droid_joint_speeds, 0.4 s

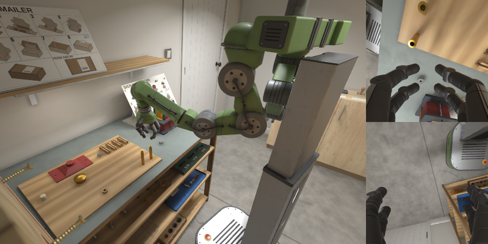R joints 73 -52 83 83 117 152 -46, 164 -463 89, 0 0 -100, 0 100 0, 126, tips 18 -74 147, 18 74 147, -18 74 147, -18 -74 147. L joints 29 -27 86 55 131 150 -52, 441 340 123, 11 -16 -98, 84 55 0, 24, tips 18 20 147, 18 -20 146, -18 -20 146, -18 20 147. Torso joints 751. Base. Camera -272 745 635, 66 -58 -48, -65 -76 3

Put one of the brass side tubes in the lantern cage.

[0.00, 0.04, -0.04, 0.03, -0.05, 0.05, -0.05, 0.00, 0.000, 0.000, 0.000, 0.000, 0.000, 0.000, 0.000, 0.000, 0.000, 0.000, 0.000, 0.000, 0.45, -0.03, 0.15, -0.23, -0.26, 0.32, -1.38, 0.81, 0.000, 0.000, 0.000, 0.000, 0.000, 0.000, 0.000, 0.000, 0.000, 0.000, 0.000, 0.000, -0.001, 0.000, 0.000, 0.000]
